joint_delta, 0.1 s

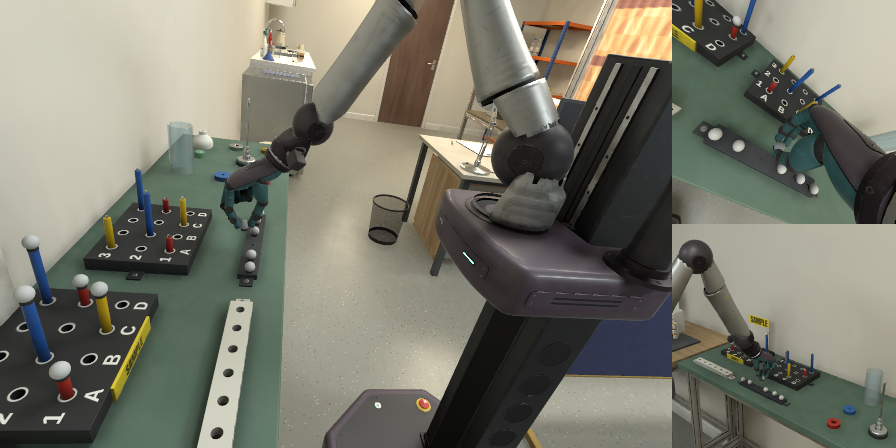R joints 41 39 20 116 -38 -8 10, 511 -140 916, 0 0 -100, 100 -1 0, 9, tips 15 34 124, 24 59 125, 6 59 125, -10 40 61, -21 40 55. Torso joints 740. Base. Camera 455 516 1283, -17 -87 -47, -98 11 15

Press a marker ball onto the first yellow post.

R575522622403471626503491t502513496i498491497m500493497r500500498l500500499 B500500500
